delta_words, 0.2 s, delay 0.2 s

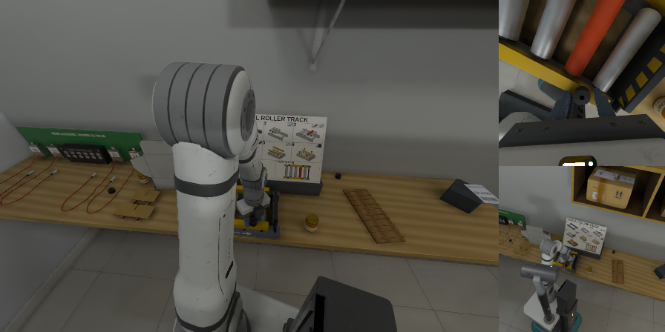R 15 609 426, 0 100 0, 87 0 49, 44. Base. Head -70 39. Camera 698, 0 63 78, 100 0 0

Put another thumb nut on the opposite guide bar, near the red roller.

R right 13 up 35 away 5 tipnear 1 ccw 3 tipright 2 B500500500 E501500
